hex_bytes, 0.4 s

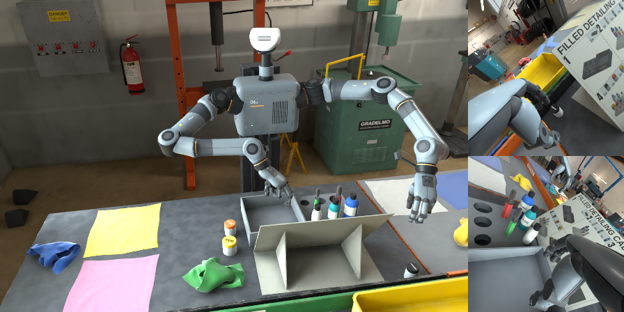R 141 810 1069, 0 100 -2, 79 -1 -61, 74, tips 16 2 123, 28 92 125, 6 93 125, -13 40 67. L 576 760 899, -9 100 1, 21 1 98, 56, tips 17 -11 123, 27 -83 125, 6 -83 125, -13 -40 67. Base. Camera 1782, -2 50 87, 100 4 0

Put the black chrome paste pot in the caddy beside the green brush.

8008008008008008003968008008008008008008008008008008008007A03FD88B7E971A7BA6A2800800800800800800800800800800800800800800800
